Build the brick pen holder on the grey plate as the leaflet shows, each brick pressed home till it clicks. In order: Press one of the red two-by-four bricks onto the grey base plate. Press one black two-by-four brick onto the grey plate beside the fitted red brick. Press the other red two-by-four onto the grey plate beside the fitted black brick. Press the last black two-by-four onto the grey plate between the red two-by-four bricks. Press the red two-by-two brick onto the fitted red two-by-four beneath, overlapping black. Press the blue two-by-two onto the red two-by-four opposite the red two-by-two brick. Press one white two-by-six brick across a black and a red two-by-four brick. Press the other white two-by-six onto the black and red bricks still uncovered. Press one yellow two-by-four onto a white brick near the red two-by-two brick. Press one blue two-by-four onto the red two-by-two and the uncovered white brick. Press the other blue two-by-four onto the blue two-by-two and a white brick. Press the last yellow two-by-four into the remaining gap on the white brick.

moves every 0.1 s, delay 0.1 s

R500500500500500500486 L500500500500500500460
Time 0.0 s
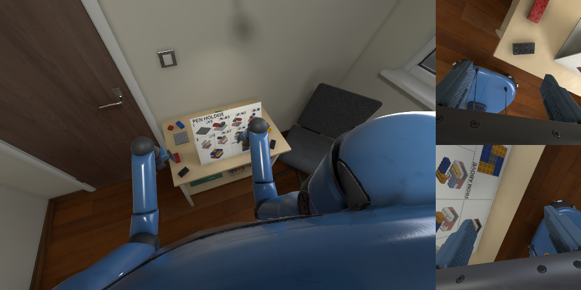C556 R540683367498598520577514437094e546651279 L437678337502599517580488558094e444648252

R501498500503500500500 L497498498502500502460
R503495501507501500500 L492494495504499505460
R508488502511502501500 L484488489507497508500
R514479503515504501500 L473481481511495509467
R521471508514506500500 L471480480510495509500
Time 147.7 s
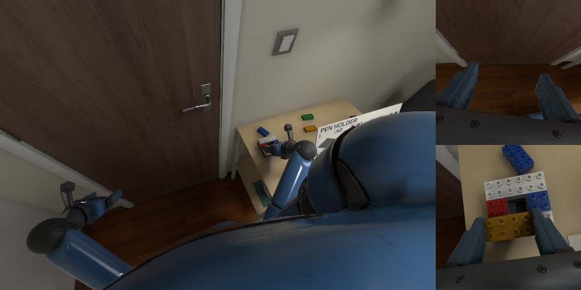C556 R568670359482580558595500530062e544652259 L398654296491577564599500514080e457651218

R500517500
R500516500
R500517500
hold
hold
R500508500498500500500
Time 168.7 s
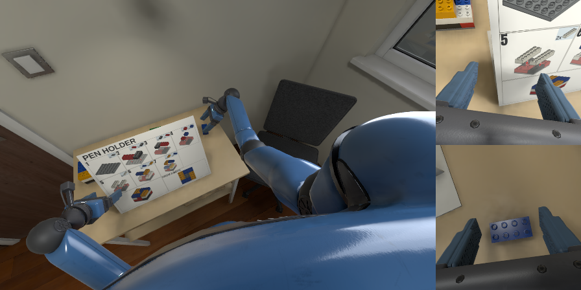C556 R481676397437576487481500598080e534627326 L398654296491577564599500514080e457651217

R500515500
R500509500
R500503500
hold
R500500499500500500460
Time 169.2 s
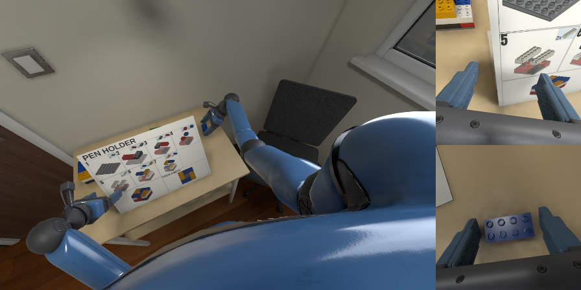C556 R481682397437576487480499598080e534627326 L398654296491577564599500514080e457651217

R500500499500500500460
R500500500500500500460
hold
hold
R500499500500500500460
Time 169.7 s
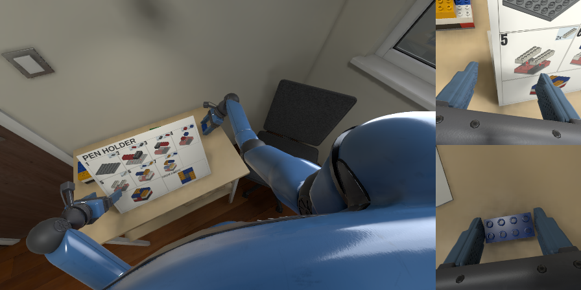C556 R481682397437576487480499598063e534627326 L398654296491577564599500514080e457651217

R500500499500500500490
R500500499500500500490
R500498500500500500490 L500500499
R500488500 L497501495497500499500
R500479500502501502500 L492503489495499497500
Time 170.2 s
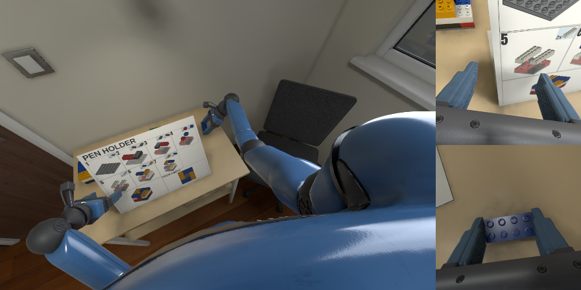C556 R481681397437576487480499598062e534627326 L398654296492577563599500513080e457651217

R501483499507504505500 L484507478494494495500
R502490497511507509500 L479509469494490495500
R504495493513508511500 L481506471496490496500
R507496491512509511500 L487503478497492498500
R510497490511511511500 L493502488498495499500
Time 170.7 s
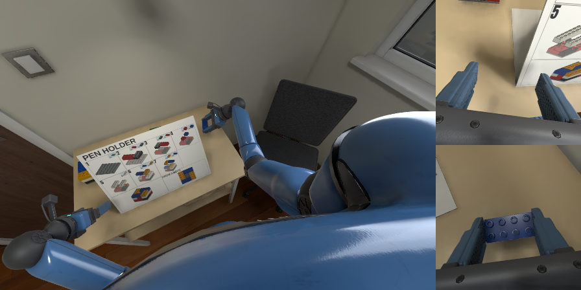C556 R483674395427568507491481598062e538637314 L389657283490583555596494526080e455651221

R513498490511511511500 L498501496
R516498488510512511500
R519498488508513511500
R521499487507514510500
R523499488506515510500
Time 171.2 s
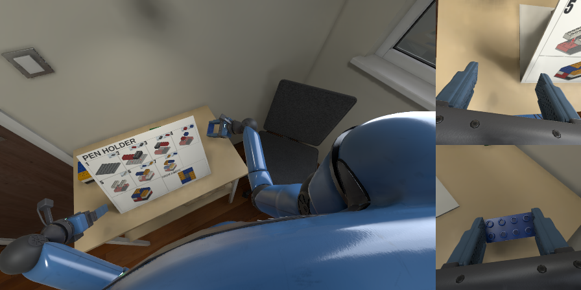C556 R491673389420549536519465592062e544648291 L388658281489584554595494529080e455651221

R524499490506515510500
R524498492505515509500
R524496493505516509500
R524495494505516509500
R524495494505516508500
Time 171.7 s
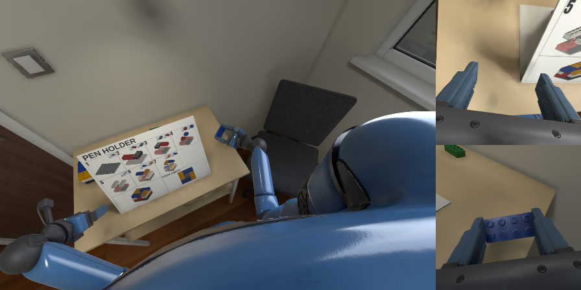C556 R504672384428530562551462577062e547652269 L388658281489584554595494529080e455651221

R524494495504516508500
R524494495504517509500
R524495495503517508500
R523495494503517508500
R523495494503517508500
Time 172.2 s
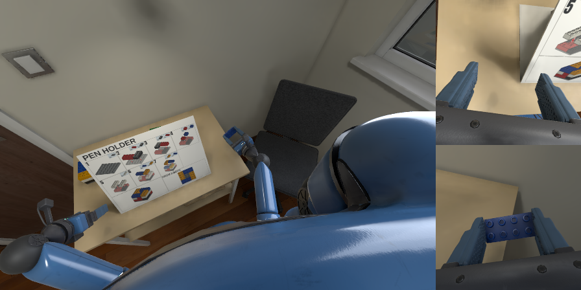C556 R518669381448515584578468554062e547651253 L388658281489584554595494529080e455651221

R522496492502517508500
R521498491501517507500
R519502488501518503500
R516504485500518500500
R509501483501518498500
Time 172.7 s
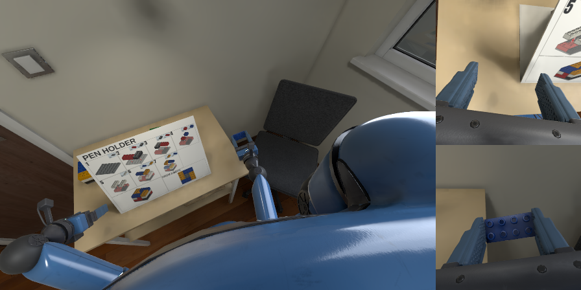C556 R529668375477508597594475525062e548649241 L388658281489584554595494529080e455651221

R503495482502518498500
R502495481501517502500
R505498482499517505500
R509501484497517507500
R512504485495517508500
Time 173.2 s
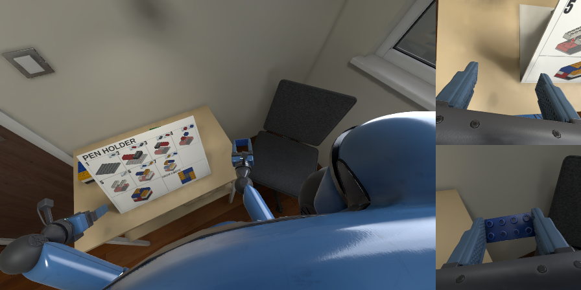C556 R532668365509509599597478494062e560646236 L388658281489584554595494529080e455651221

R515505485493516507500
R518505485492516506500
R520505484492517506500
R521504484492517506500
R522503483492516506500
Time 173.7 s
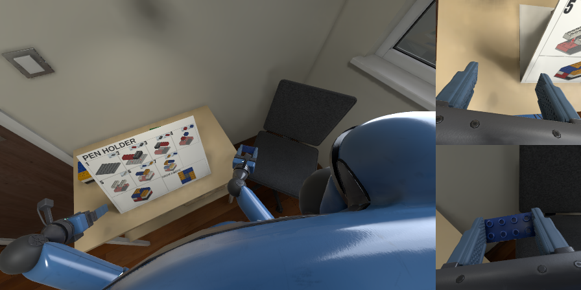C556 R541670357536525590593488466062e565646239 L388658281489584554595494529080e455651221

R523502483493516505500
R523500482493516506500
R523498482493517506500
R524497482493517506500
R522496483494515506500
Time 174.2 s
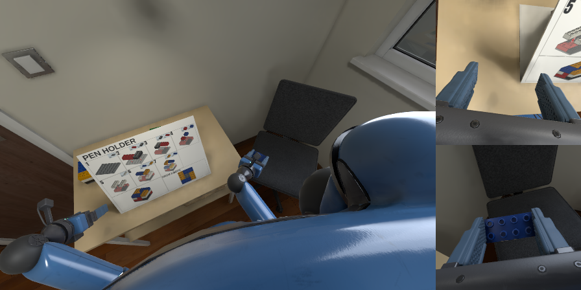C556 R553671347557541571580491441062e565646239 L388658281489584554595494529080e455651221

R513497490497509504500
R504498497
R501499500500501500500
hold
R501500499500501501500
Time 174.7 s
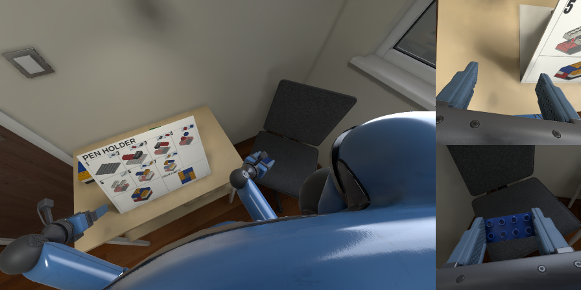C556 R558670343563547562573492432062e563646239 L388658281489584554595494529080e455651221

R509496493498507504500
R517493486497513506500
R519492484496516508500
R517491483496516509500
R514491484496516510500
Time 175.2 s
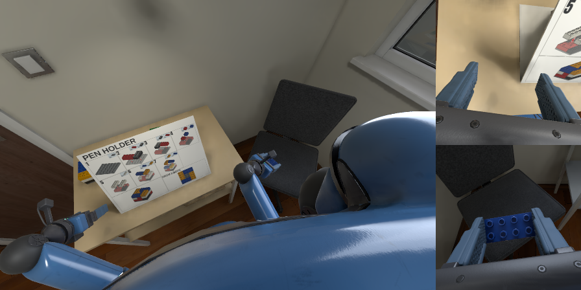C556 R565667338568557547559496420062e560647239 L388658281489584554595494529080e455651221

R511491485496515510500
R508490486496515511500
R505490488496514511500
R502492491497511510500
R501493495498508507500
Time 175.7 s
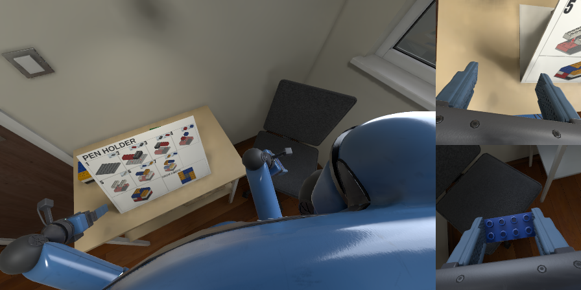C556 R570662330564573524536499407062e554649244 L388658281489584554595494529080e455651221

R500496498499504504500
R500499499
hold
hold
B500501500
B499503500
